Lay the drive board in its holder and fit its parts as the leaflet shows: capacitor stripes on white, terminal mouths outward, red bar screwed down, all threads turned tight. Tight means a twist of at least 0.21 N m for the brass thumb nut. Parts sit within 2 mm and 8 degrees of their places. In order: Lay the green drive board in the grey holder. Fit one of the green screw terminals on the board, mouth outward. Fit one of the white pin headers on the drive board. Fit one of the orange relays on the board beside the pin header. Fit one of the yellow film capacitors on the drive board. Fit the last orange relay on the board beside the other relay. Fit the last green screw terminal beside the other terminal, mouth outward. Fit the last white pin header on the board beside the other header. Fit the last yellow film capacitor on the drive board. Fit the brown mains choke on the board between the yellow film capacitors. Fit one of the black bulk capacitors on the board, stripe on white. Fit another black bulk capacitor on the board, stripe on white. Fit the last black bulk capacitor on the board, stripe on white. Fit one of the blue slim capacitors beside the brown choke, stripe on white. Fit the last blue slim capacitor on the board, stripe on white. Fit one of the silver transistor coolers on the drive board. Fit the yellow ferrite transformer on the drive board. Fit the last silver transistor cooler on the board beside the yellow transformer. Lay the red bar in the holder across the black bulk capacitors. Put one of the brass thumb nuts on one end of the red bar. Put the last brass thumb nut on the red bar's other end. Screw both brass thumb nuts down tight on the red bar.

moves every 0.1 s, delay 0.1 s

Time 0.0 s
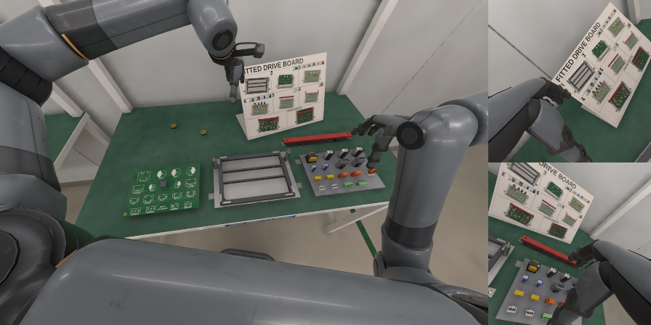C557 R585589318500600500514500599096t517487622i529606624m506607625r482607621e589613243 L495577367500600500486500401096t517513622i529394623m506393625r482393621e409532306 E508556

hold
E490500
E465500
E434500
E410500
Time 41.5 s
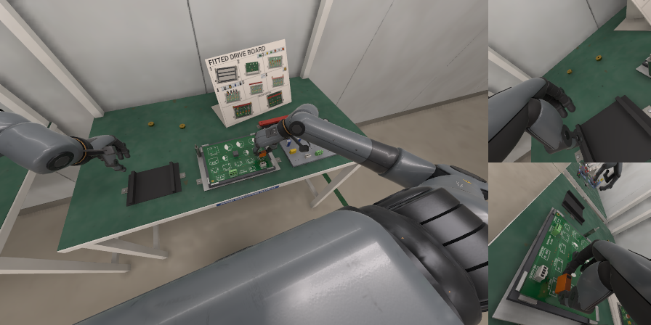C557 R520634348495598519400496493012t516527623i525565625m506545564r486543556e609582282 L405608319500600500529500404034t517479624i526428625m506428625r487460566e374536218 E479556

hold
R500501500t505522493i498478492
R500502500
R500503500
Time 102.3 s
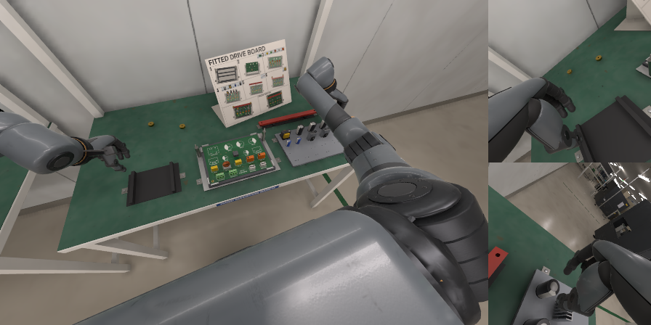C557 R599624394506598483599496510020t517522623i526572625m506544575r487540567e582586309 L405608319500600500529500404034t517479624i526428625m506428625r487460566e374536218 E479556

hold
R500508501
R501516501501500500500
R500518500
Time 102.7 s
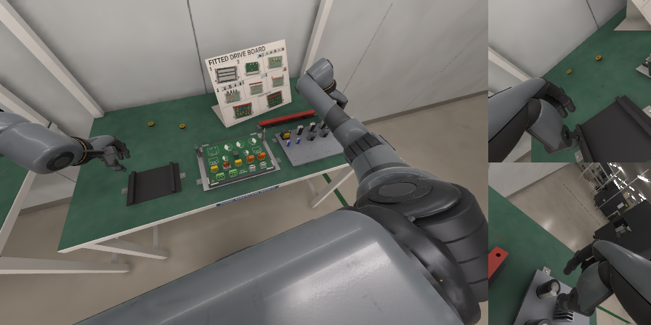C557 R599626394506598483599496510020t517522623i526572625m506544575r487540567e581586310 L405608319500600500529500404034t517479624i526428625m506428625r487460566e374536218 E479556

R500517500
R500515500
R500512500
R500507500
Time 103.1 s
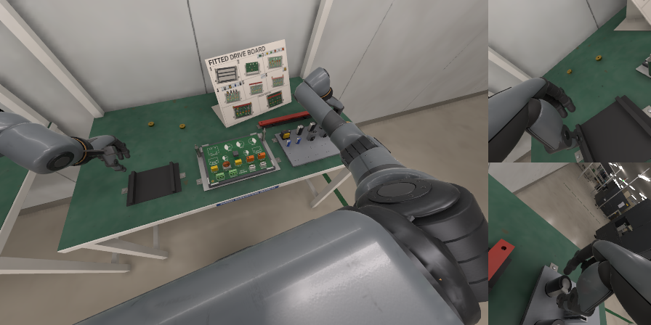C557 R599634394506599484599496510020t517522623i526572625m506544575r487540567e580588309 L405608319500600500529500404034t517479624i526428625m506428625r487460566e374536218 E479556

hold
hold
R500500499t500502500i500496500
Rt500505500i499494500
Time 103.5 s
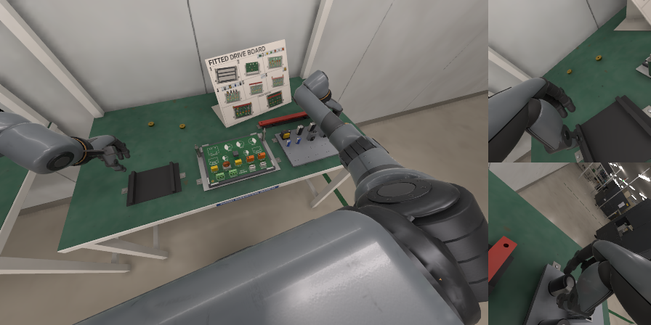C557 R599635394506599484599496510019t517522623i526571625m506544575r487540567e580589309 L405608319500600500529500404034t517479624i526428625m506428625r487460566e374536218 E479556

Ri499494500
Rt500504500i500495499
Rt501505499i500492498r500500499
Rt502518495i499481493m500500497r500500497
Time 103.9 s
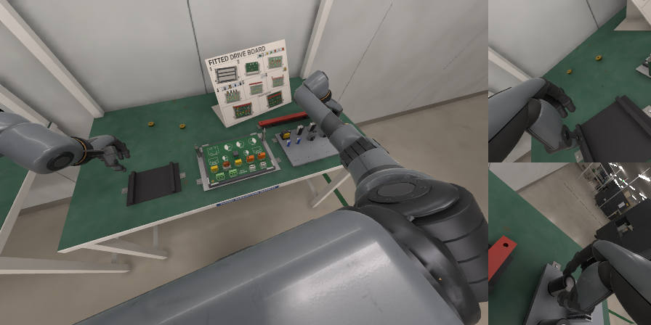C557 R599635394506599484599496510014t517524624i525566625m506544575r487540567e580589309 L405608319500600500529500404034t517479624i526428625m506428625r487460566e374536218 E479556

Rt503529490i498472488
Rm500500497r500500497
Rt505528490i498472488m500500497r500500497
Rt507526491i498473488m500500497r500500497
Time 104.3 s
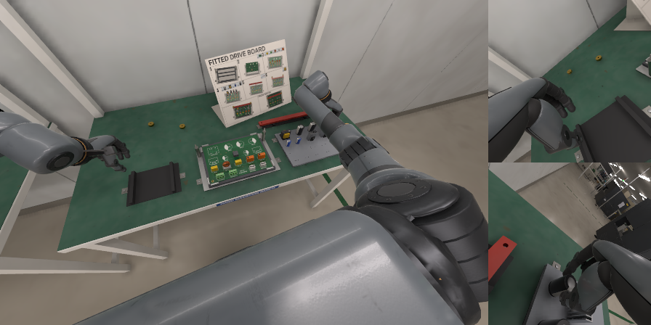C557 R599635394506599484599495510011t514527623i525565625m506544571r487540563e580589308 L404608319500600500529500404034t517479624i526428625m506428625r487460566e374536218 E479556

Rt507524492i498474489m500500497r500500497
Rt507523493i498476491m500500497r500500497
Rt506521494i498477492m500500497
R500493500t505519495i498479493m500500497r500501498
